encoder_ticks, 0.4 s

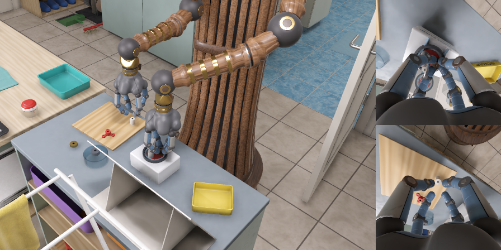R joints 45 -14 -29 106 -7 -93 -69, 441 -296 87, 0 0 -100, 63 78 0, 32, tips 0 -26 178, 26 0 179, 0 26 179, -26 0 179. L joints 6 50 -90 63 53 -72 23, 636 -91 111, 0 0 -100, -77 63 0, 15, tips 0 12 179, 20 0 179, 0 -23 179, -14 0 178. Torso joints 656. Camera 1584 241 1069, -74 -19 -64, -29 95 5
2564,1886,1723,3249,1973,992,1264,32,0,-26,178,26,0,179,0,26,179,-26,0,179,2118,2613,1020,2761,2647,1226,2312,15,0,12,179,20,0,179,0,-23,179,-14,0,178,656

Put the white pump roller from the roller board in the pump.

2558,1892,1728,3185,1977,1050,1272,33,0,-26,178,26,0,179,0,26,179,-26,0,179,2152,2634,1023,2842,2650,1169,2339,0,0,6,175,9,-1,173,0,-11,173,-5,-1,174,655
